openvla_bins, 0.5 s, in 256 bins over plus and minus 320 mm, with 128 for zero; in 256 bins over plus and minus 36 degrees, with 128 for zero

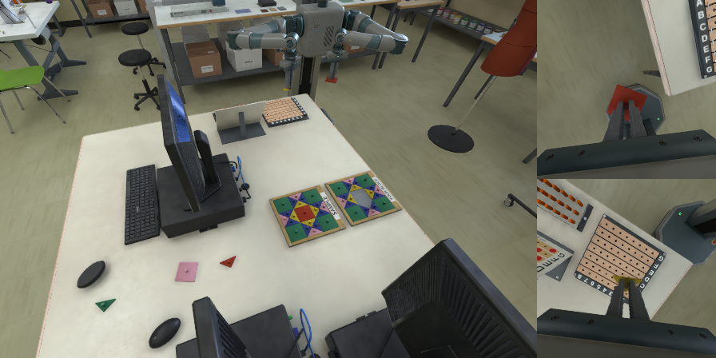R 124 -572 1514, 0 65 76, 74 -51 43, 11. L 437 -700 1690, -1 65 76, -99 11 -10, 11. Base. Camera 959, 0 -65 -76

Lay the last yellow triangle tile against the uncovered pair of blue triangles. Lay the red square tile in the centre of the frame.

128 128 128 128 128 128 14 128 128 128 128 128 128 14 143 167 115
